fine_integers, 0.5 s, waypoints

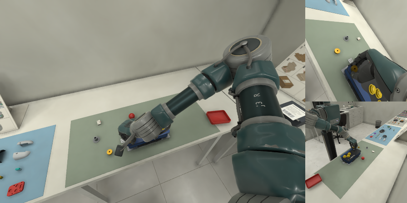R 429 -31 65, 0 -2 -100, 87 50 -1, 18, tips 15 30 124, 24 63 125, 7 63 125, -10 43 56, -22 42 51. Base. Head -20 46. Camera 129 -32 601, 65 -24 -72, -34 -94 0
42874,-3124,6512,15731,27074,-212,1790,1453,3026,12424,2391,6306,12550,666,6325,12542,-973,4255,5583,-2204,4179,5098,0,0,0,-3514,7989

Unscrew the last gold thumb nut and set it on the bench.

42925,-3061,6523,23954,20299,-134,2738,1334,2482,12446,2363,6780,12558,668,6811,12551,-981,4272,5560,-2160,4142,5117,-3,1,0,-3520,7989
